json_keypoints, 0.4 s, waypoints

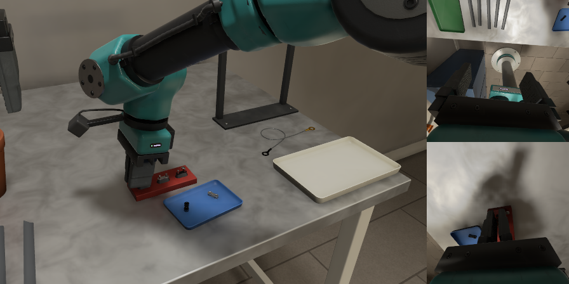R 756 61 35, -2 17 -99, 99 11 0, 7. L 561 255 291, 0 0 -100, 0 -100 0, 94. Camera 226 173 423, 78 -37 -51, -40 -91 4
{"right": {"points": [758.4, 41.0, 153.2, 742.6, 59.9, 35.0, 769.9, 62.9, 35.0]}, "left": {"points": [560.8, 254.8, 410.9, 560.9, 197.7, 290.9, 560.9, 311.7, 290.8]}}

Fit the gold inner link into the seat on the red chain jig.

{"right": {"points": [758.5, 40.8, 151.8, 735.5, 59.3, 33.6, 777.7, 63.6, 33.7]}, "left": {"points": [560.9, 254.8, 410.8, 561.0, 197.7, 290.9, 561.0, 311.7, 290.8]}}
